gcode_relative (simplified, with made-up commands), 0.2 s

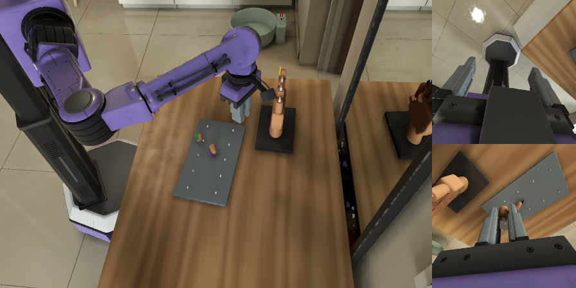R 439 -531 1027, -1 -1 -100, -89 -45 1, 18. L 423 26 1209, 0 0 -100, 0 -100 0, 94. Base. Camera 179 -1066 1716, 19 56 -81, 91 -40 -6

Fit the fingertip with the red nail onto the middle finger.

T1 G91 G1 X35.3 Y10.2 Z23.4 A-0.1 B0.0 C-14.6 S0.0
